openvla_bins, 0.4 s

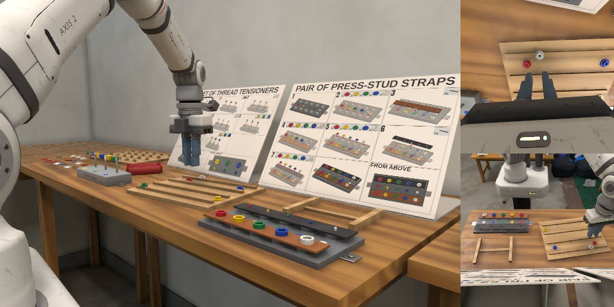R -101 20 953, 2 99 13, 81 6 -58, 17. Camera 212, -2 -99 -13

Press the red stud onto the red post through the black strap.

120 132 142 128 146 131 40
